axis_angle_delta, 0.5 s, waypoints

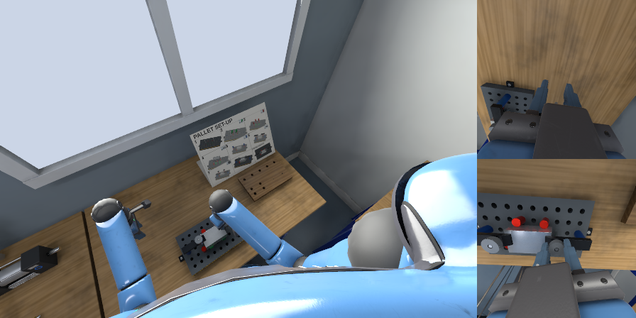R 345 -29 107, 0 0 -100, 53 -85 0, 29. L 398 303 120, -1 0 -100, 95 30 -1, 34. Base. Camera 101 -19 901, 55 -16 -82, -27 -96 0

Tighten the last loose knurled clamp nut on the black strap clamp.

right position: -0.1 -0.1 0.0; rotation: 0.00 0.00 -1.00 56.6; gripper: 0.0
left position: -0.1 -0.1 0.0
base: 0.0 0.0 0.0
